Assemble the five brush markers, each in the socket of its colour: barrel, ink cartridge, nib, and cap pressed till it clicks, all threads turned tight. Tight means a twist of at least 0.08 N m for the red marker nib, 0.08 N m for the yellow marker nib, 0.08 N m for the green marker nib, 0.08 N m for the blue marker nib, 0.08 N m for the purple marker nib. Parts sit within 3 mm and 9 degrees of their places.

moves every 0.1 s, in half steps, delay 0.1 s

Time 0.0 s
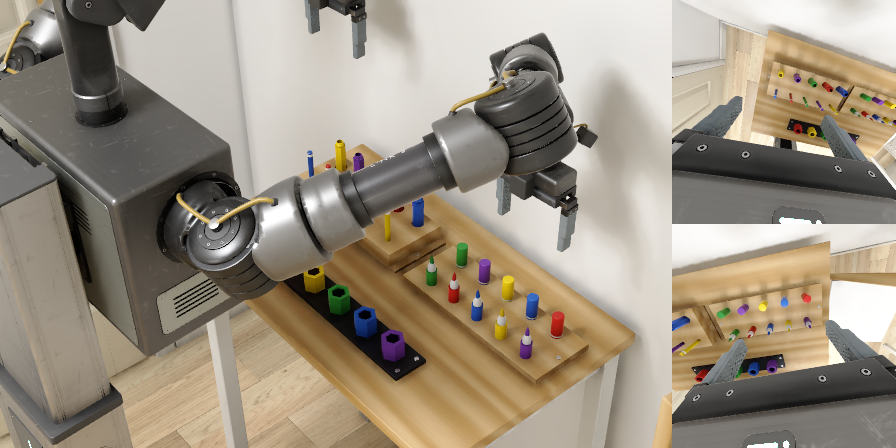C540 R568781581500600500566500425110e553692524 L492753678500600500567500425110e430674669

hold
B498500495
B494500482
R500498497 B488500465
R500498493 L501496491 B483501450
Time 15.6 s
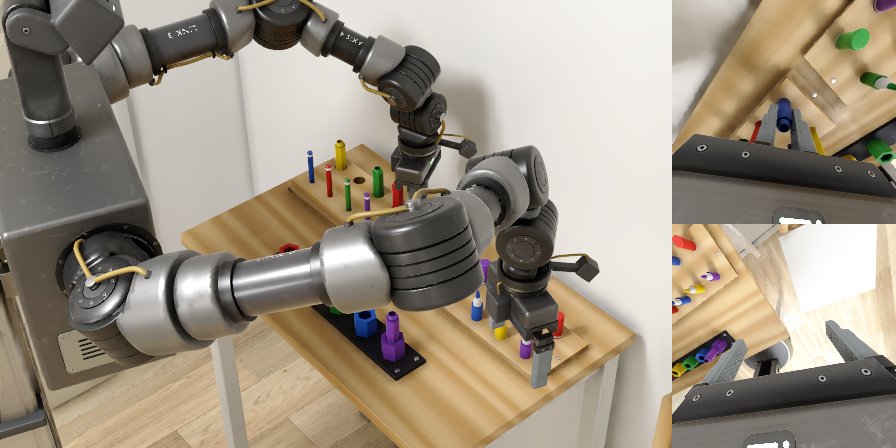C540 R555781515500600500537500407110e522692467 L526816637500600500464500407019e471720648

L500482500500500500504
L500460500
L496436499
L493430488
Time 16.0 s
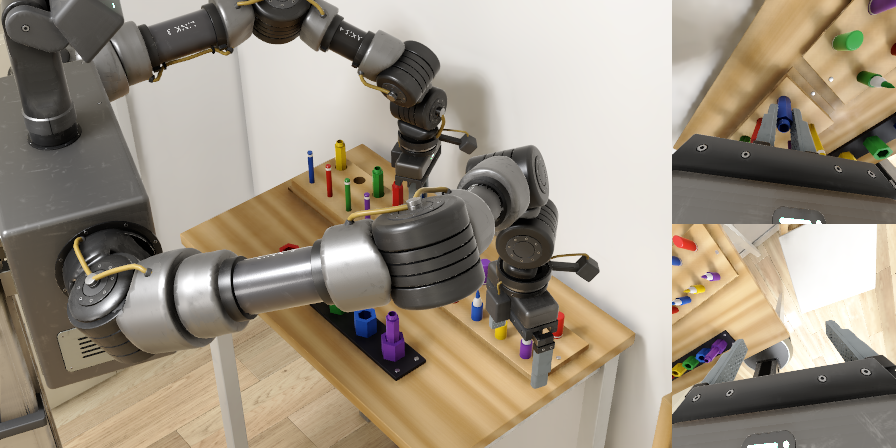C540 R555781515500600500537500407110e522692467 L526812637500600500464500407019e471716648

L486452469
L477476442
L467492416
L460498398e505488483
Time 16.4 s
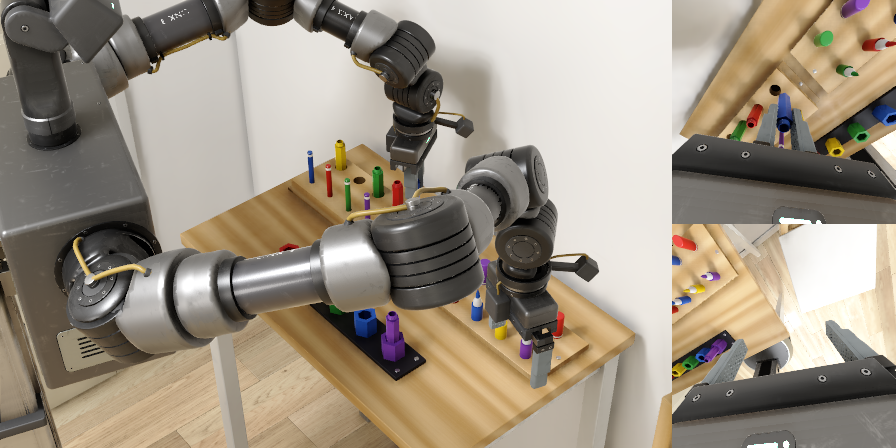C540 R555781515500600500537500407110e522692467 L524802631500600500464500407019e469709649

L457500393e509488474
L456500390
L456500390
L455500392
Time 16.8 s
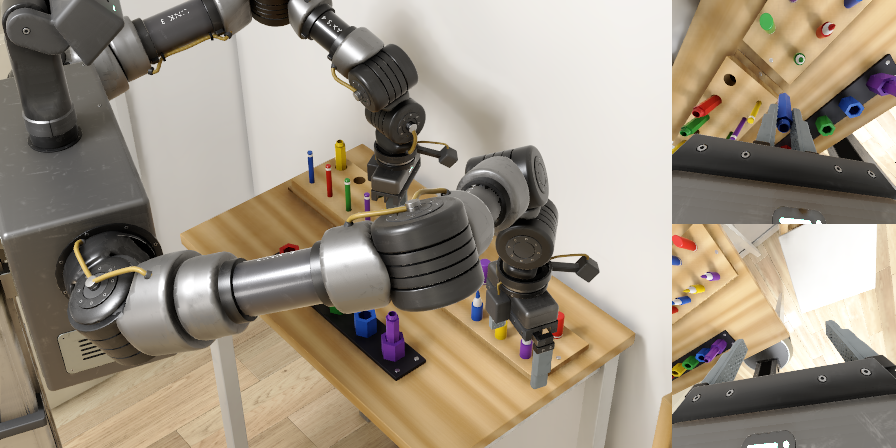C540 R555781515500600500537500407110e522692467 L515802610500600500464500407019e471707644

L457500393
L459500395
L462500404
L470506427
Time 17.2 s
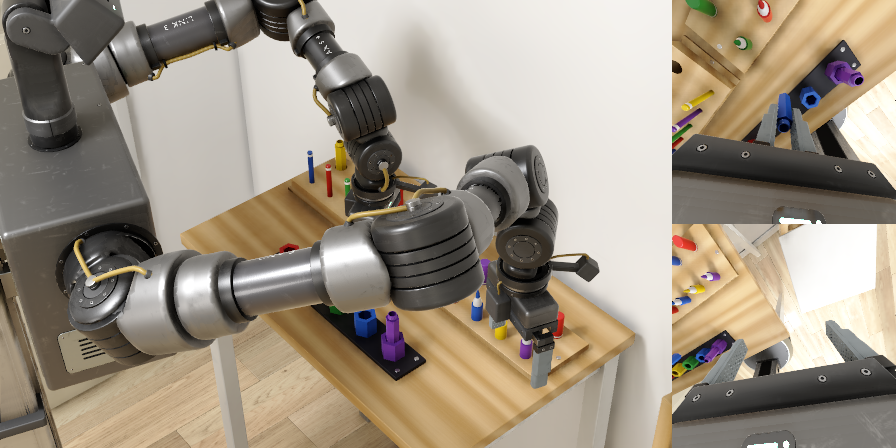C540 R555781515500600500537500407110e522692467 L506802587500600500464500407019e475708634

L483518458e511510470
L494520484
hold
L498504499
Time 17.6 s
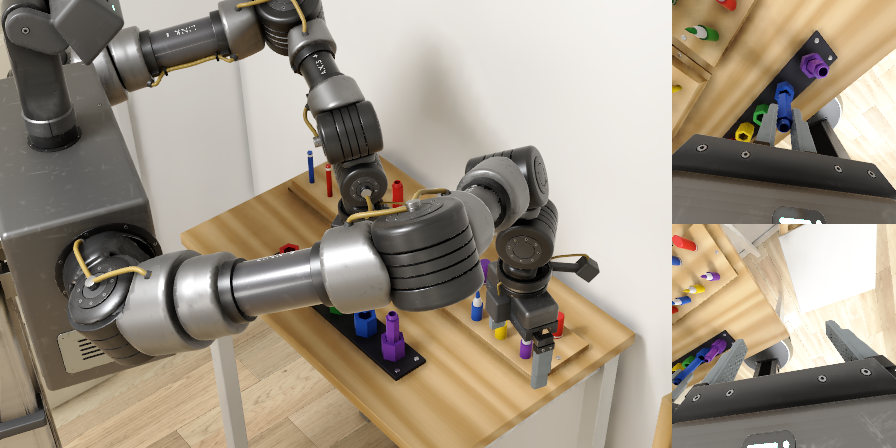C540 R555781515500600500537500407110e522692467 L502804577500600500464500407019e478710627

hold
hold
hold
hold
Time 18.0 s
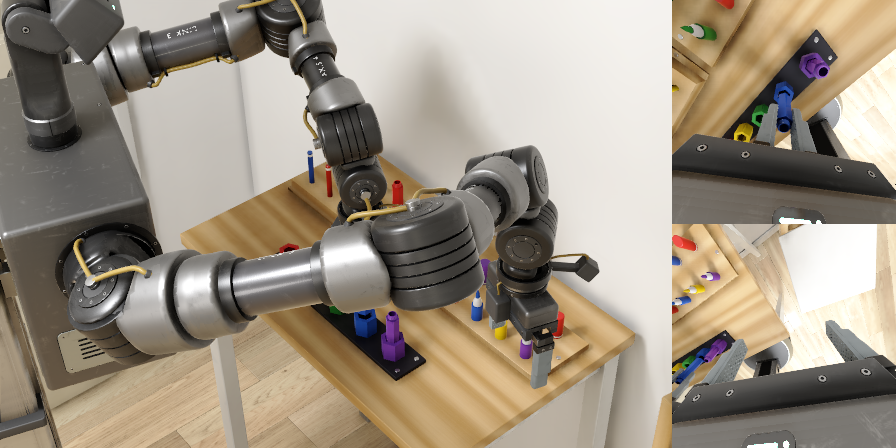C540 R555781515500600500537500407110e522692467 L502805577500600500464500407019e478710627

hold
L500502500
L500506500
L500514500
L500522500
L500534500
